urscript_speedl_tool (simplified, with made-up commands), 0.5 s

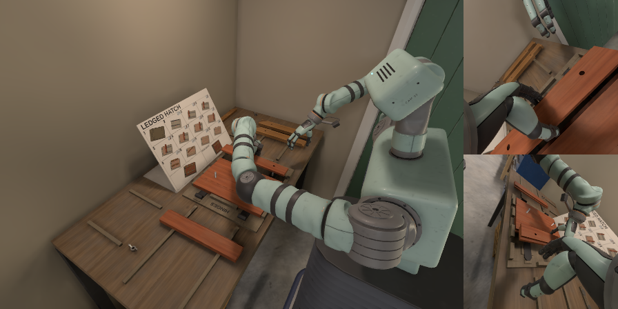R 296 592 856, 0 100 0, -95 0 -31, 64, tips 12 1 104, 18 77 105, 3 78 105. L 102 645 833, -6 99 -9, -54 -11 -84, 53, tips 14 -8 105, 18 -73 106, 4 -73 105. Base. Camera 713, 1 60 80, 100 -1 0

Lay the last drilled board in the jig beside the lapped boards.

right: speedl(in_tool([0.000, 0.000, 0.000, 0.00, 0.00, 0.00]), a=5)
right: rq_move(52)
right: set_thumb([0.000, 0.000, 0.000])
right: set_index([0.000, 0.000, 0.000])
right: set_middle([0.000, 0.000, 0.000])
left: speedl(in_tool([0.005, 0.000, 0.006, 0.00, 0.00, 0.00]), a=5)
left: rq_move(134)
left: set_thumb([0.000, 0.000, 0.000])
left: set_index([0.000, 0.000, 0.000])
left: set_middle([0.000, 0.000, 0.000])
set_base([0.000, 0.000, 0.000])
